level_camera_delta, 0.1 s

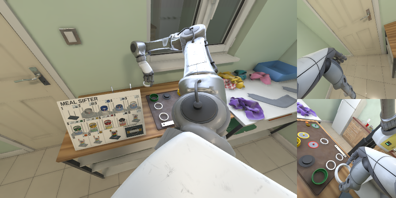R 1 421 586, 0 100 -1, 52 -1 -86, 44, tips 11 7 134, 16 85 136, 7 49 68, -11 47 60. L -621 254 -161, 0 100 0, 78 0 -62, 104, tips 9 10 133, 25 -112 135, 6 -113 135, -11 -113 131. Base. Head -51 45. Camera 625, 0 71 70, 100 0 0

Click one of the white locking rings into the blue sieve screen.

R456467509501504500485t501514499i501487499m500499501r500500500 L500500500500500500500 B500500500 E501500
